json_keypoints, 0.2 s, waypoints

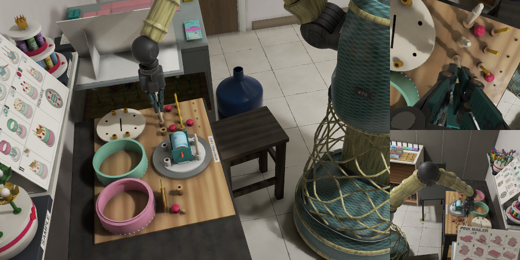R 599 -560 125, -1 0 -100, -76 65 0, 6. Camera 1337 366 1104, -50 -52 -69, -64 76 -11
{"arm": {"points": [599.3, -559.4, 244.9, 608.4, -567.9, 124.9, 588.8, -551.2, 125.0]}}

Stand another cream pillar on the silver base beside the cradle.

{"arm": {"points": [599.6, -559.0, 253.3, 606.6, -565.7, 133.3, 591.4, -552.8, 133.4]}}
